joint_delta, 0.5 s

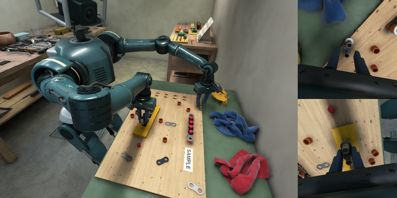R joints 106 34 -109 125 -84 75 3, 341 -100 939, 0 0 -100, -99 10 0, 23. L joints 96 11 -117 44 -67 77 -33, 623 148 912, 0 0 -100, -88 -47 0, 35. Torso joints 382. Base. Camera 492 -609 1444, -19 78 -59, 97 24 1

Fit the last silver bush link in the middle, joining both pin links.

R494505497505487492498477 L491501498504496490502500 B500500500
